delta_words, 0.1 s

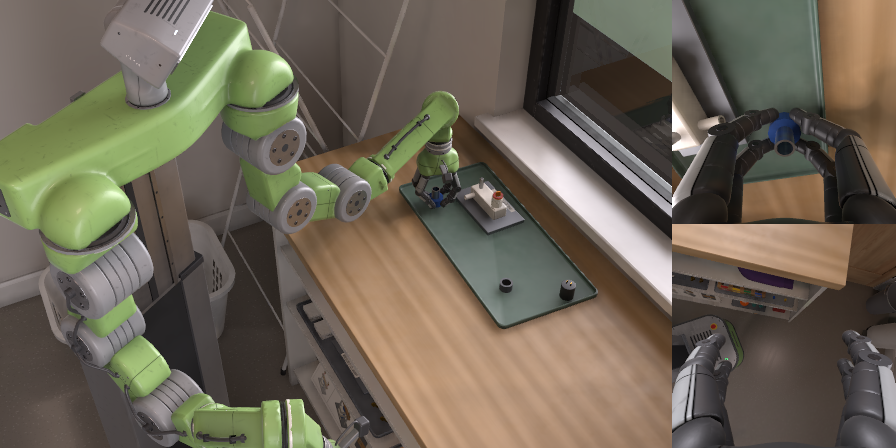R -7 1252 755, 41 90 14, 58 -14 -80, 126, tips 18 -74 147, 18 74 147, -18 74 147, -18 -74 147. L 188 1359 1594, 0 100 0, -99 0 -16, 10, tips 20 13 145, 18 -13 145, -18 -13 145, -18 15 145. Base. Camera 1391, -2 67 74, 100 4 0

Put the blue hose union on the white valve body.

R right 0 tipaway 0 L right 6 up 40 near 3 ccw 7 close 10t499488495i500521490m500519492r500478490 B500500500
